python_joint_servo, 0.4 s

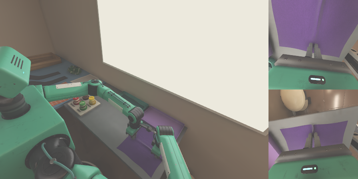R joints 95 77 -106 119 -95 80 -51, 464 -412 13, 0 0 -100, -100 -5 0, 8. L joints 82 -14 -91 78 82 -89 5, 460 -235 14, 0 0 -100, -100 -5 0, 8. Torso joints 527. Base. Camera 78 -515 725, 64 51 -57, 65 -76 5
right.servo_j([1.654, 1.352, -1.846, 2.069, -1.650, 1.389, -0.895])
right.gripper.move(0.008)
left.servo_j([1.426, -0.236, -1.589, 1.366, 1.425, -1.559, 0.079])
left.gripper.move(0.008)
torso.move(0.527)
base.move(0.000, 0.000, 0.000)

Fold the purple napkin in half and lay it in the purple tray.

right.servo_j([1.649, 1.351, -1.851, 2.067, -1.652, 1.382, -0.896])
right.gripper.move(0.009)
left.servo_j([1.436, -0.235, -1.576, 1.367, 1.433, -1.570, 0.077])
left.gripper.move(0.040)
